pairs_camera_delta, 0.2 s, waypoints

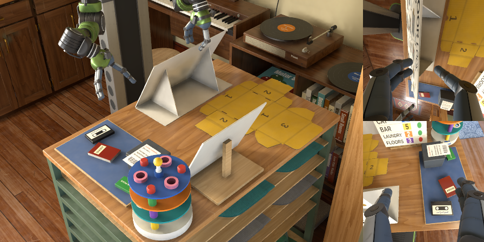R -240 -124 1733, 47 88 7, -73 43 -53, 126, tips 0 -75 146, 12 75 146, -12 74 147. L 57 -311 1864, -17 73 66, 68 57 -46, 43, tips 0 30 145, 12 -30 147, -12 -30 147. Base. Camera 1160, -4 -80 -60

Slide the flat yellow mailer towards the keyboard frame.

R: position x=+0 y=+0 z=+0 thumb thumb_x=+0 thumb_y=+0 thumb_z=+0 index index_x=+0 index_y=+0 index_z=+1 middle middle_x=+0 middle_y=+0 middle_z=+0 | L: position x=-5 y=+7 z=+10 grip=-9 thumb thumb_x=+0 thumb_y=-5 thumb_z=+0 index index_x=+0 index_y=+5 index_z=+0 middle middle_x=+0 middle_y=+5 middle_z=+0 | base forward=+0 left=+0 turn_left=+0.0
